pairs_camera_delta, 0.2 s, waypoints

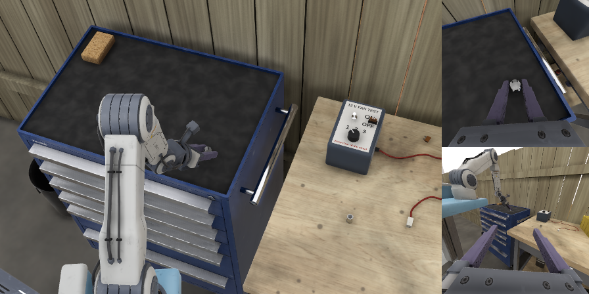R 205 535 1056, -25 -75 61, 97 -23 11, 80. L -35 12 1599, 47 -5 88, 79 47 -39, 28. Camera 1428, -9 -55 -83

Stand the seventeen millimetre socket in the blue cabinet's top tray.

R: position x=+0 y=+0 z=+0 | L: position x=+1 y=+4 z=+6 rotation rx=-0.5 ry=-0.3 rz=-0.4 grip=-10
